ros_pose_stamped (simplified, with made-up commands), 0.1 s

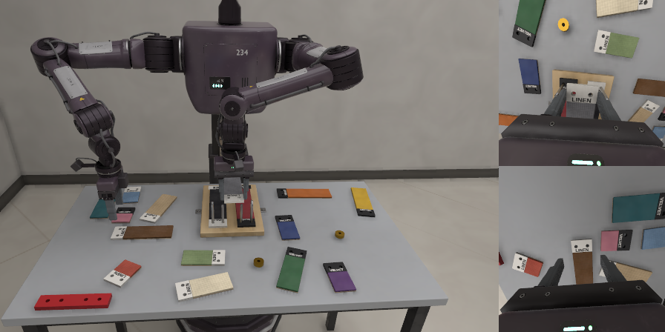R 333 -353 938, 0 1 -100, -100 0 0, 70. L 351 -3 985, 0 1 -100, 0 -100 -1, 57. Base. Camera 1238 -56 1553, -88 10 -47, 9 100 3
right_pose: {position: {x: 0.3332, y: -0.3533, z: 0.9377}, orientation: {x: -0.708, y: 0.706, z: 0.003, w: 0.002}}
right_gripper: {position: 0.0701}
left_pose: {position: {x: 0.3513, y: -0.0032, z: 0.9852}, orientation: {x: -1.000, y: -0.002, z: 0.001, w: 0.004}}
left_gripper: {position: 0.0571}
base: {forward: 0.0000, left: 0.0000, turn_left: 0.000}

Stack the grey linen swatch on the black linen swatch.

right_pose: {position: {x: 0.3337, y: -0.3556, z: 0.9166}, orientation: {x: -0.705, y: 0.709, z: -0.001, w: 0.001}}
left_pose: {position: {x: 0.3312, y: -0.0395, z: 0.9845}, orientation: {x: -1.000, y: 0.002, z: 0.002, w: 0.001}}
left_gripper: {position: 0.0474}
base: {forward: -0.0002, left: 0.0000, turn_left: 0.000}
